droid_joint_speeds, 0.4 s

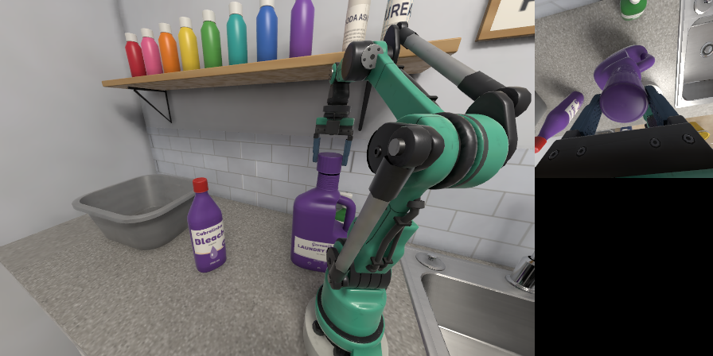R joints 68 -19 59 1 91 -157, 80 -187 318, 1 2 -100, -100 2 -1, 56. Camera 39 256 426, 40 -85 -35, -91 -42 0

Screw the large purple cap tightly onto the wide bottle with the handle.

[0.01, -0.06, 0.13, 0.00, 0.00, -0.01, 0.39]
